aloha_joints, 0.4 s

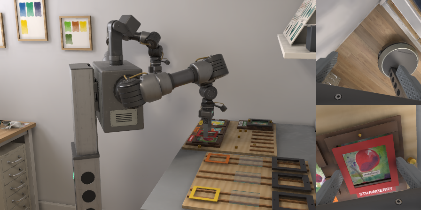R joints 104 -1 -112 90 -68 14 34, 504 -8 66, 0 -1 -100, -53 -85 1, 99. L joints -11 125 10 116 -71 29 128, 377 516 230, 0 0 -100, 0 -100 0, 110. Torso joints 721. Base. Camera -221 -1693 650, 26 94 -23, 96 -27 -1
[-0.184, 2.183, 0.171, 2.026, -1.235, 0.509, 2.226, 1.00, 1.818, -0.017, -1.952, 1.578, -1.188, 0.245, 0.588, 0.90, 0.721, 0.000, 0.000, 0.000]

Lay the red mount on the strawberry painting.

[-0.185, 2.183, 0.170, 2.024, -1.235, 0.510, 2.223, 1.00, 1.809, -0.023, -1.956, 1.569, -1.183, 0.237, 0.586, 0.87, 0.721, 0.000, 0.000, 0.000]
